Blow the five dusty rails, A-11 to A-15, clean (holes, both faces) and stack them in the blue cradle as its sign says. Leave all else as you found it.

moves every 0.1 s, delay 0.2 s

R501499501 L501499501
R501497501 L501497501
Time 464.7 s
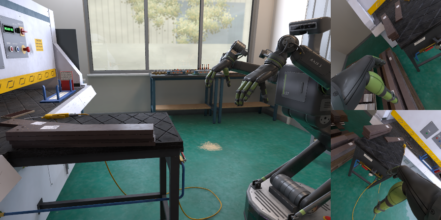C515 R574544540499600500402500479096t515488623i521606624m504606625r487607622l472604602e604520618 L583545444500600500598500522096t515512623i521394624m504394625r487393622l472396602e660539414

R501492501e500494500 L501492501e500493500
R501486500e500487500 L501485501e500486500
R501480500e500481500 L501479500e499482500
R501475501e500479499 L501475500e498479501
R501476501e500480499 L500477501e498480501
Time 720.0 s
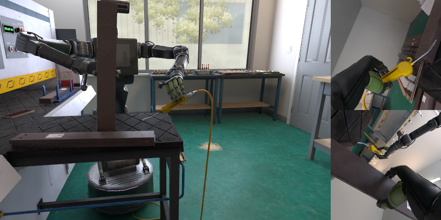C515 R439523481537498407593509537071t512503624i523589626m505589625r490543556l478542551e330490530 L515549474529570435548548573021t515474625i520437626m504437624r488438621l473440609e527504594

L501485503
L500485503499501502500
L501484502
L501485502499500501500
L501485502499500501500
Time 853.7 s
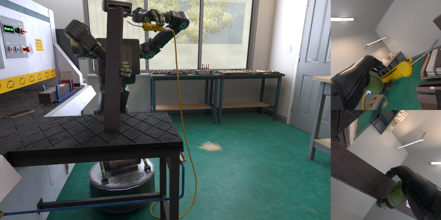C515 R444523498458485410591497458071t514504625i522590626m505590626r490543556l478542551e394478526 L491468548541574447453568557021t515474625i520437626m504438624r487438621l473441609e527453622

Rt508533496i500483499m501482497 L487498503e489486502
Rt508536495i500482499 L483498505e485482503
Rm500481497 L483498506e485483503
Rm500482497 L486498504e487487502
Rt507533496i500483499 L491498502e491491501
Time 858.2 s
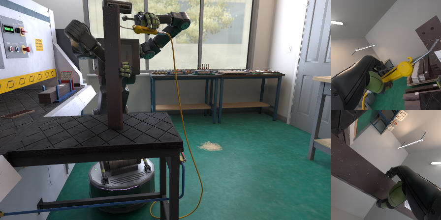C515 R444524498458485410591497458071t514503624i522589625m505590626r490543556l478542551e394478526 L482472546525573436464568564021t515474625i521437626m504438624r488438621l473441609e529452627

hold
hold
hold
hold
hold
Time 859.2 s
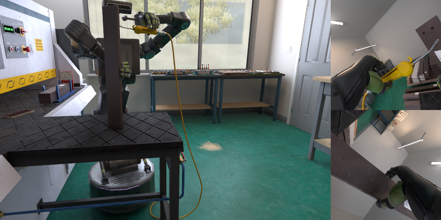C515 R444524498458485410591497458071t514503624i522589625m505590626r490543556l478542551e394478526 L482472546525573436464568564021t515474625i521437626m504438624r488438621l473441609e529452627

L499493498500501499500
L501486495501502498500
L505475491502503497500
L509465487503505496500
L512456484503506496500
L514453483503507495500e498495508
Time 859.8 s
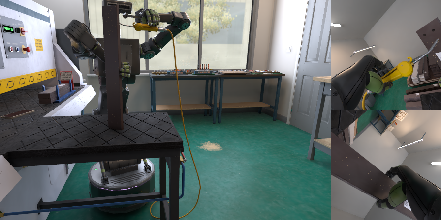C515 R444524498458485410591497458071t514503624i522590625m505590626r490543556l478542551e394478526 L484465543525573437469568567021t515474625i521437626m504438624r488438621l473441609e530452630

R498505500502499500500 L517459486503506495500
R498504500502496501500 L519468492502504497500
R498504499502492501500e486501496 L522482497502502499500
R499504498503489502500e476503493 L524492501
R501504497503485502500t505526499m501487498e466506491 L524499504501499501500
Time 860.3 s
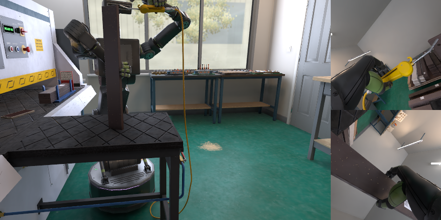C515 R444524498462486409592498462071t514503624i522589625m505590626r490543556l478542551e391477526 L494445536524576439481565574021t516474625i521437626m504438624r488438621l473441609e531452633

R501504497504482502500e459507492 L524501506
R501504496504480503500e453508494 L524501506501498501500
R501503496503480503500t506528498e449510496 L523501506501498502500
R501503496503480503500t506531498i500487500m500487498e449513500 L524502506501498502500
R501503496504480503500i500486500e448514503 L526504506
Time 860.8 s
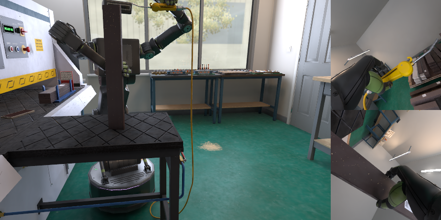C515 R446524495491488401600502490071t513502624i522589625m505589626r490543556l478542551e369480523 L508445539524578441479563575021t516474625i521437626m504438624r488438621l473441609e536457640

R501502496504480503500e448515506 L527506507501498502500
R501502496504480502500e453518509 L527506507t505466487
R501503496503481502500e461517510 L525507506501499501500
R500503497503484502500e469515509 L522506506501499501500
R499502498503489502500 L515503504
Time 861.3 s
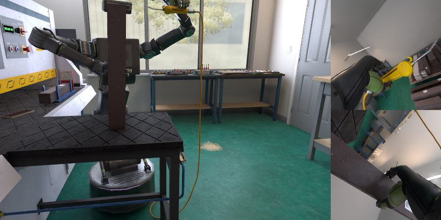C515 R449523493525492404597506525071t514503624i523589625m505589625r490543556l478542551e345488526 L523449542523579443476561575021t515474625i521437626m504438624r488438621l473441609e541465646

R499503499502493501500 L509501503500499501500
R499503500501496501500t505532497m501486498 L503500501
hold
hold
hold
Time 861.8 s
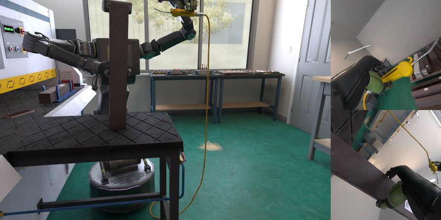C515 R450523492539494408592508539071t515503624i523589626m505589625r490543556l478542551e339490528 L530451544522580444474560576021t515474625i521437626m504438624r488438621l473441609e542467648

Rt503531497
hold
hold
Rt502530498m500487498
hold
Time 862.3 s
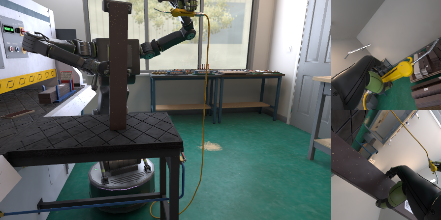C515 R450523492539494408592508539071t515503624i523589626m506589625r490543556l478542551e339490528 L530451543522580444474560576021t515474625i521437626m504438624r488438621l473441609e542467648

hold
hold
hold
Rt502532497i500485500m501486498
hold
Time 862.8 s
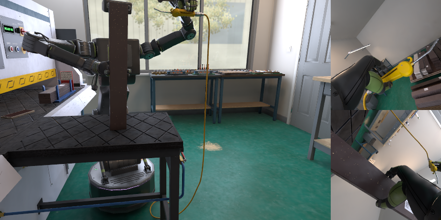C515 R450523492539494408592507539071t515503625i522589626m505589625r490543556l478542551e339490528 L530451543522580444474560576021t515474625i521437626m504438624r488438621l473441609e542467648

hold
hold
L498498497501500499500
L498498492502500498500
L497498486503501496500
L497498482504502495500
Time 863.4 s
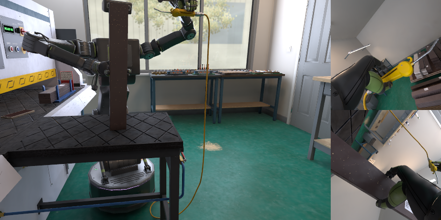C515 R450523492539494408592507539071t515503625i523589626m506589625r490543556l478542551e339490528 L530451543522580445475560576021t515474625i521437626m504438624r488438621l473441609e542466646

L497499485503501495500
L497501491503500496500
L497503497502500497500
L497505499502500497500
Rt501532497i501485500 L498505500502500497500
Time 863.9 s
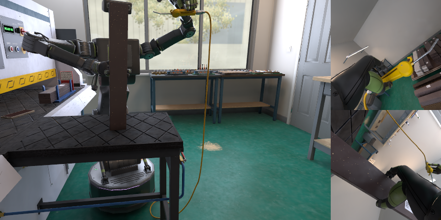C515 R450523491539494408592507539071t514503624i523589626m506589625r490543556l478542551e339490528 L529452536528582450481556580021t515474625i521437626m504438624r488438621l473441609e540464641

L497505500502500497500
L497505500501500497500
L497504500501500498500
L497503500501500498500
L497502500502500498500
